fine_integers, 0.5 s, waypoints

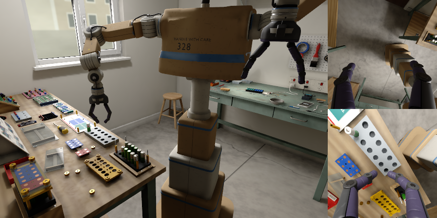R 287 -436 926, 0 0 -100, -54 84 0, 23, tips 0 -20 145, 0 20 146. L 362 303 1242, 0 0 -100, 0 -100 0, 126, tips 0 75 146, 0 -74 147. Base. Camera 1022 275 1371, -84 -40 -36, -43 90 0
28722,-43621,92563,-8760,30166,61,2276,0,-1961,14549,0,1975,14644,36178,30307,124245,31408,17,-30,12610,0,7456,14602,0,-7403,14656,0,0,0

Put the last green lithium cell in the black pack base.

25567,-56617,91331,-1515,31328,-1,2265,0,-1970,14547,0,1987,14638,36179,30259,124255,31407,18,-34,12610,0,7456,14602,0,-7403,14656,1,6,0
